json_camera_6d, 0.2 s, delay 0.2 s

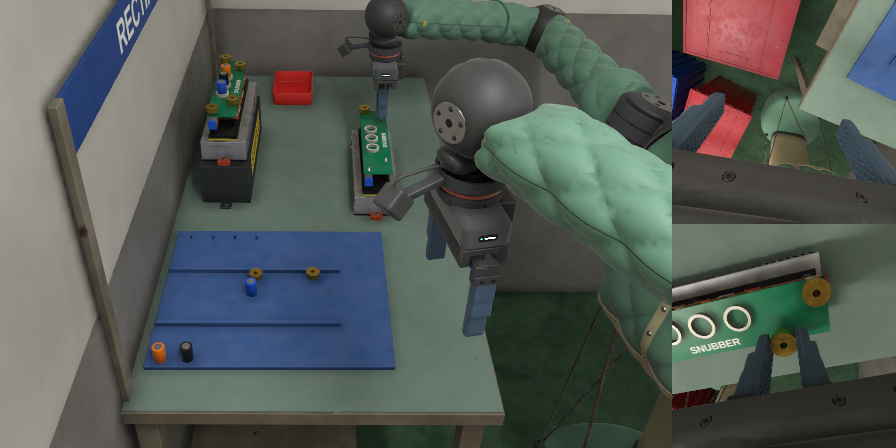R 100 -252 1554, -1 79 61, -2 -61 79, 23. L 125 64 755, -1 79 61, -21 -60 78, 110. Base. Camera 876, 2 -79 -61
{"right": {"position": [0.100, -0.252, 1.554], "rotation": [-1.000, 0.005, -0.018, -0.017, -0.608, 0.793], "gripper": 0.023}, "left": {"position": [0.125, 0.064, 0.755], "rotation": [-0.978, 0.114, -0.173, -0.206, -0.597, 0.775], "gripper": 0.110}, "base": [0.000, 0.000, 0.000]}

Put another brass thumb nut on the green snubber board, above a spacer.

{"right": {"position": [0.101, -0.248, 1.557], "rotation": [-1.000, -0.001, -0.022, -0.017, -0.610, 0.792], "gripper": 0.000}, "left": {"position": [0.125, 0.064, 0.755], "rotation": [-0.978, 0.114, -0.173, -0.206, -0.598, 0.775], "gripper": 0.110}, "base": [0.000, 0.000, 0.000]}
